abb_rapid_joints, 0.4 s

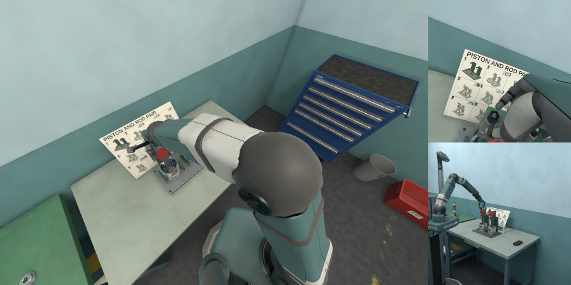R joints -76 25 100 14 28, 178 611 309, -25 18 -95, 59 81 0, 18, tips 14 24 124, 15 69 125, 6 44 71. Torso joints 701. Base. Head 26 55. Camera 5 205 841, 51 25 -82, 44 -90 0
MoveAbsJ [-76.3,24.7,100.4,14.4,28.4], vmax, fine, tool0;
g_MoveTo 17.6;
Set_thumb [14.1,23.9,124.5];
Set_index [14.9,69.3,125.3];
Set_middle [6.1,43.8,71.0];
Set_torso [700.6];
Set_base [0.0,0.0,0.0];
Set_head [26.4,55.1];

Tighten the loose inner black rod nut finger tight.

MoveAbsJ [-76.0,23.3,99.5,16.9,27.3], vmax, fine, tool0;
g_MoveTo 16.2;
Set_thumb [14.5,24.1,124.6];
Set_index [14.7,68.5,125.2];
Set_middle [6.3,43.5,74.5];
Set_base [-0.1,0.0,0.0];
